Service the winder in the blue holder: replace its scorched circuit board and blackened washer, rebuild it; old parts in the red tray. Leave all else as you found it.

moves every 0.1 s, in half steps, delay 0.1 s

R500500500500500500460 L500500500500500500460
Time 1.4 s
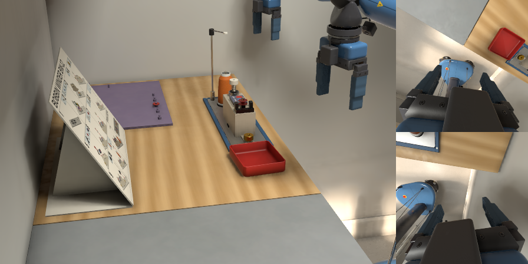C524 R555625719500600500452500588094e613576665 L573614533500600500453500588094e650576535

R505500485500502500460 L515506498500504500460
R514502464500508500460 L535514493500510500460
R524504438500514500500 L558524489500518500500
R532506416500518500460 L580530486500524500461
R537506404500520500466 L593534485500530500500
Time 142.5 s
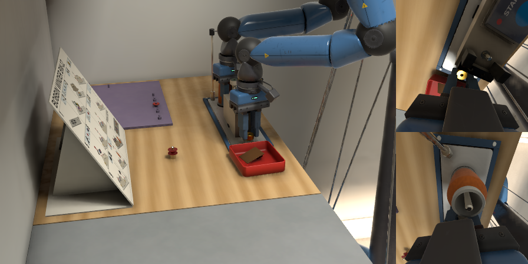C524 R521662654500600500594500533024e599588665 L531662596500600500594500534024e598584558

R500502500500598500500 L500498500500598500500
R500502500500596500500 L500498500500596500500
R500502500500590500510 L500498500500590500510
R500502500500560500509 L500498500500560500509
R500500500500520500500 L500496500500520500500
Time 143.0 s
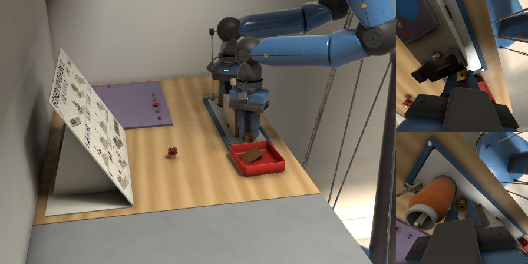C524 R521662654500600500586500450024e599588665 L531662596500600500587500450024e598584558

R500500500500468500500 L500498500500468500500
R500500500500424500500 L500500500500424500500
R500500500500406500500 L500500500500406500500
R500500500500402500500 L502500499500402500500
R500500500500402500500 L502500499500402500500
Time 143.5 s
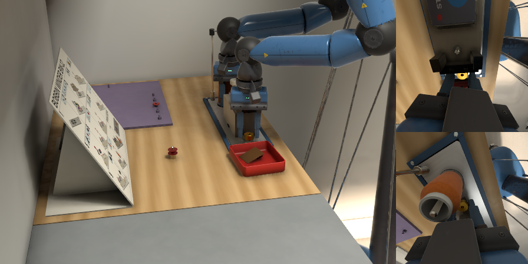C524 R521662654500600500600500499033e599588665 L530662596500600500600500499033e598584558

R500500500500404500500 L500500500500404500500
R500500500499404498500 L500498500500404500500
R501500502499408498467 L500498500500410500467
R500498500500440500500 L500500500500440500500
R500498500500482500500 L500500500500480500500
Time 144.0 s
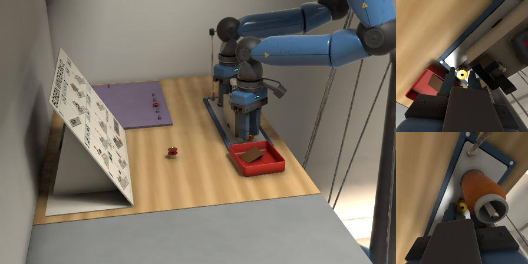C524 R521662654500600500565500576033e598588665 L531661596500600500565500576033e599583558

R500500500500534500500 L501500502500534500500
R500500500500576500500 L500500500500576500500
R500500500500594500500 L500500500500594500500
R500500500500598500500 L500500500500598500500
R500500500500598500500 L500500500500598500500
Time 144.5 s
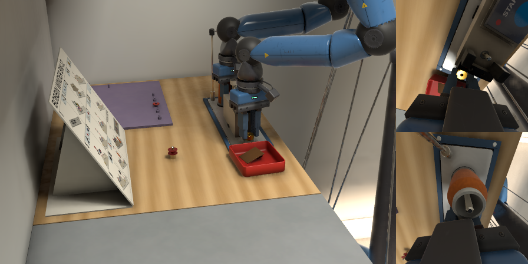C524 R521662654500600500594500533025e598588665 L531662596500600500594500534025e598583558

R500500500500598500500 L500500500500598500500
R499500498500596500500 L500500500500596500500
R499500498500590500510 L500500500500590500510
R499500498500560500508 L500500500500560500508
R500500500500520500500 L500500500500520500500
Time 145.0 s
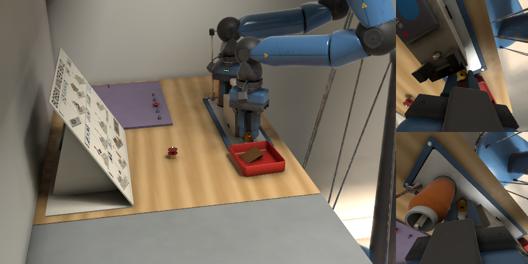C524 R521662654500600500586500449025e599588665 L531662596500600500586500450025e598584558

R500500500500466500500 L500500500500468500500
R500500500500424500500 L500500500500424500500
R500500500500406500500 L500500500500406500500
R500500500500402500500 L500498500500402500500
R500500500500402500500 L500498500500402500500
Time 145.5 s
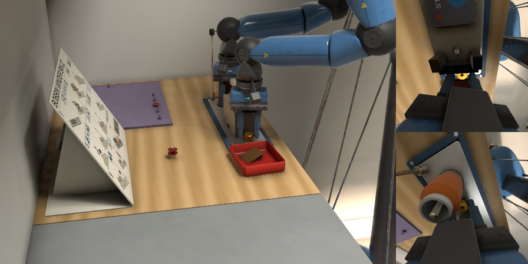C524 R521662654500600500600500499033e598588665 L530662596500600500600500499033e598584558

R500500500500404500500 L500500500500402500500
R500498500500404500500 L500500500500404500500
R500498500500408500467 L500500500500410500467
R502500499500440500500 L500500500500440500500
R502500499500474500500 L500500500500474500500
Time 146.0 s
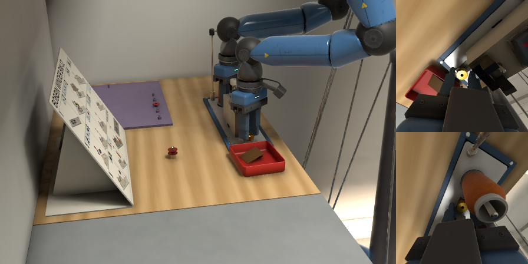C524 R521662654500600500565500576033e598588665 L530662596500600500565500576033e598583558

R500500500 L500498500500492500500
hold
hold
hold
hold
R500500500500540500500 L500498500500542500500
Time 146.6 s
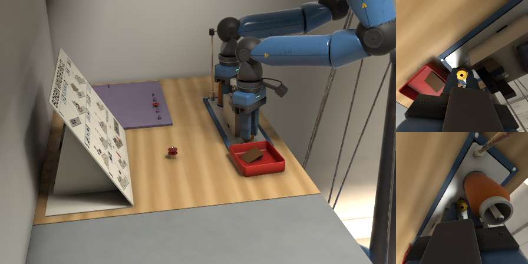C524 R521662654500600500560500580025e599588665 L531662596500600500560500580025e598584558

R500500500500582500500 L500500500500582500500
R500500500500596500500 L500498500500596500500
R500500500500598500500 L500498500500598500500
R500500500500598500500 L500498500500598500500
R500500500500598500500 L500498500500598500500
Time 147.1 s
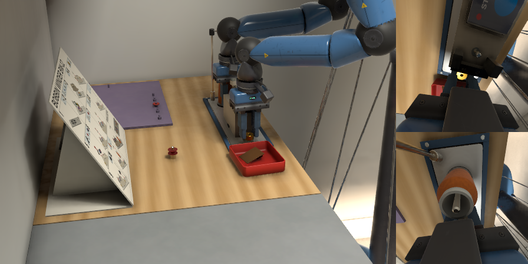C524 R521662654500600500599500515025e599588665 L531662596500600500599500515025e598584558

R500500500500596500500 L500498500500596500500
R500500500500590500510 L499498498500590500510
R500500500500560500508 L499498498500560500508
R500500500500520500500 L500498500500520500500
R500500500500466500500 L500500500500466500500
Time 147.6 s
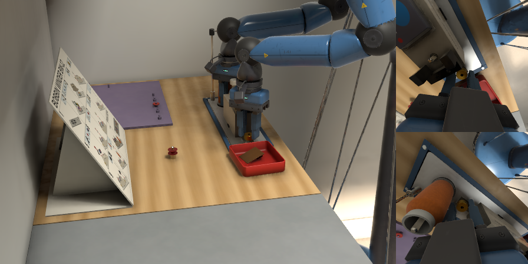C524 R521662654500600500584500446035e599588665 L531662596500600500584500446035e598584558

R500498500500424500500 L500500500500424500500
R500498500500406500500 L502500499500406500500
R500500500500402500500 L502500499500402500500
R500500500500404500500 L500500500500404500500
R500500500500404500500 L500500500500404500500
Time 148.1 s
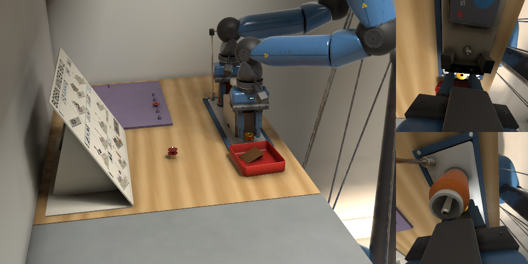C524 R521662654500600500598500517033e598588665 L531662596500600500598500518035e598583558

R500500500500402500500 L500500500500402500500
R500500500500408500467 L500498500500408500467
R500498500500440500500 L500498500500440500500
R502498499500482500500 L500498500500482500500
R502500499500534500500 L500500500500534500500
